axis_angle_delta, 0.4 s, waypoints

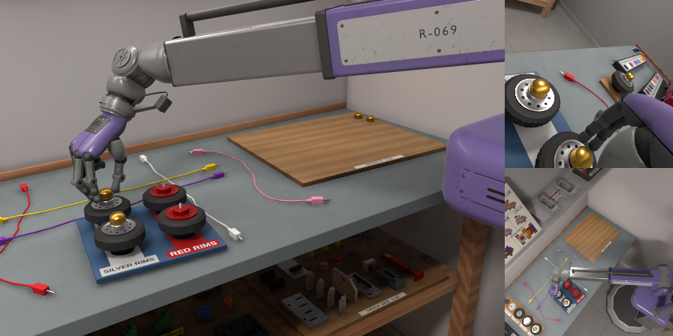R 645 446 81, 1 0 -100, -27 96 -1, 30, tips 15 25 122, 24 70 123, 6 70 123, -8 31 78, -19 32 70. Base. Camera -196 693 447, 77 -52 -37, -57 -82 -3

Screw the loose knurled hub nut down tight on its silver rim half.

position: -0.1 -0.1 0.0; rotation: 0.00 0.03 1.00 35.9; gripper: 1.9; thumb: 0.0 0.5 0.0; index: 0.0 -0.6 0.0; middle: 0.0 -0.6 0.0; ring: 0.0 -0.1 -0.1; little: 0.0 0.0 0.0
base: 0.0 0.0 0.0
